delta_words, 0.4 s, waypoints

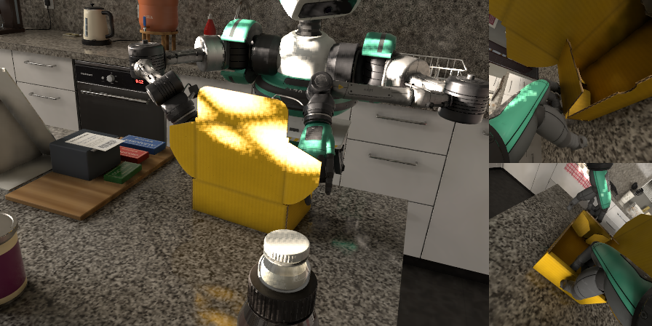R -44 425 889, 5 100 -3, 94 -5 -35, 0, tips 17 33 125, 17 51 124, 7 45 63, -10 43 56, -22 42 50. L 164 418 839, 17 98 -7, 30 2 95, 61, tips 15 2 124, 11 -104 123, 6 -44 74, -10 -40 66, -27 -83 109. Base. Camera 474, 2 40 92, 100 -5 0

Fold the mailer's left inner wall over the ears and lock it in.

R left 1 down 3 near 2 tipaway 0 close 1t502535484i506475484m500500500r500500500l501499501 L left 2 down 2 near 1 tipaway 1 cw 1 tipright 1 close 4t500500500i505509503m500500501r500500500l500500500 B500500499
